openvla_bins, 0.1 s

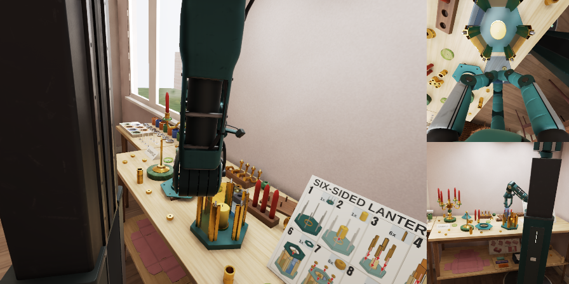R -17 65 724, -11 93 34, -78 13 -61, 0, tips 0 -6 151, 5 3 151, -9 5 152. Base. Camera 544, 9 -94 -33

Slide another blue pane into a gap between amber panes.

127 139 132 128 128 127 33 128 128 128 128 128 128 128 128 128 128 128 128
